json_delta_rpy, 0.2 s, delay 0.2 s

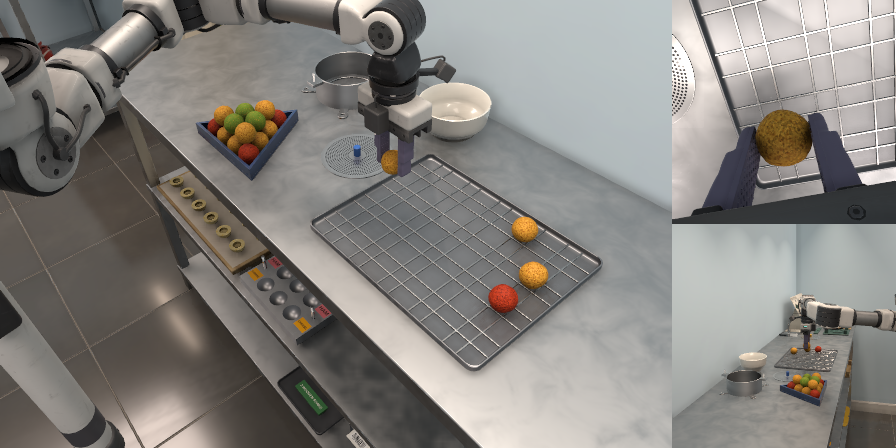R 671 -226 953, 1 0 -100, -15 -99 0, 38. Base. Camera 116 -661 1495, 50 52 -69, 68 -73 -6

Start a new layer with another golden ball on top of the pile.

{"arm": {"position": {"x": -3.3, "y": 45.5, "z": 5.5}, "grip": 0.31}}
